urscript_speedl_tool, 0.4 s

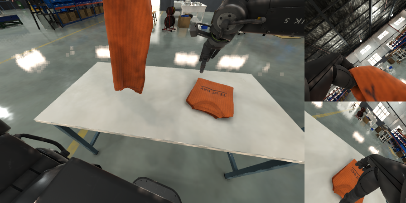R 204 203 394, 0 100 0, 33 0 94, 81, tips 13 -10 103, 18 89 104, 3 90 105, -11 90 102, -24 88 86. L -115 -155 479, 27 56 78, -19 83 -53, 0, tips 12 -31 105, 18 -44 106, 2 -43 106, -10 -38 103, -24 -40 92. Base. Head 19 47. Camera 1361, 0 73 68, 100 0 0

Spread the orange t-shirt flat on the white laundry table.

speedl(in_tool([-0.001, 0.000, 0.000, 0.00, 0.00, 0.00]), a=5) # right
rq_move(0) # right
set_thumb([0.000, 0.000, 0.000]) # right
set_index([0.000, 0.000, 0.000]) # right
set_middle([0.000, 0.000, 0.000]) # right
set_ring([0.000, 0.000, 0.000]) # right
set_little([0.000, 0.000, 0.000]) # right
speedl(in_tool([0.004, -0.058, -0.047, 0.11, -0.01, 0.00]), a=5) # left
rq_move(255) # left
set_thumb([0.000, 0.000, 0.000]) # left
set_index([0.000, 0.000, 0.000]) # left
set_middle([0.000, 0.000, 0.000]) # left
set_ring([0.000, 0.000, 0.000]) # left
set_little([0.000, 0.000, 0.000]) # left
set_base([0.000, 0.000, 0.000])
set_head([0.00, 0.00])
